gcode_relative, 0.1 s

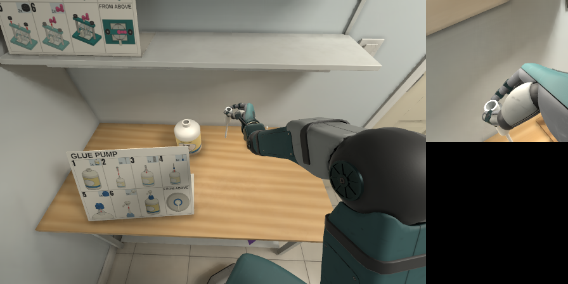R 513 477 297, 13 91 -39, 99 -11 8, 10, tips 15 27 124, 15 61 126, 7 44 63. Base. Head 34 50. Camera 4 216 779, 53 36 -77, 56 -83 0

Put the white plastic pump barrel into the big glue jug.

G91 G1 X-12.1 Y14.4 Z13.3 A0.9 B-0.7 C1.6 S0.0
M100 (thumb) 0.0 -1.0 0.0
